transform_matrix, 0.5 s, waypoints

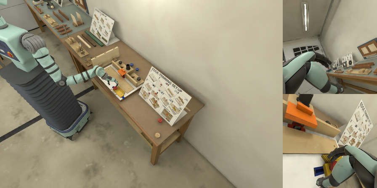R 249 -625 72, 1 0 -100, 33 -95 0, 56, tips 13 4 104, 21 74 105, 6 72 106. L 252 618 253, 78 14 -61, -46 -54 -71, 60, tips 12 -3 104, 18 -76 105, 4 -76 105. Base. Camera -479 -1295 1182, 54 28 -80, 46 -89 0
right matrix: 0.945 0.327 0.006 0.249 0.327 -0.945 0.005 -0.625 0.008 -0.003 -1.000 0.072; gripper: 0.056; thumb: 0.013 0.004 0.104; index: 0.021 0.074 0.105; middle: 0.006 0.072 0.106
left matrix: 0.427 -0.457 0.780 0.252 -0.832 -0.536 0.141 0.618 0.354 -0.710 -0.609 0.253; gripper: 0.060; thumb: 0.012 -0.003 0.104; index: 0.018 -0.076 0.105; middle: 0.004 -0.076 0.105
base: 0.000 0.000 0.000

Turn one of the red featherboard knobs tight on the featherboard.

right matrix: 0.949 0.317 -0.003 0.249 0.317 -0.949 0.004 -0.625 -0.002 -0.005 -1.000 0.097; index: 0.021 0.073 0.105; middle: 0.005 0.073 0.106
left matrix: 0.429 -0.461 0.777 0.252 -0.831 -0.539 0.138 0.618 0.355 -0.705 -0.614 0.252; gripper: 0.061; thumb: 0.013 -0.003 0.104; index: 0.018 -0.077 0.105; middle: 0.004 -0.077 0.105
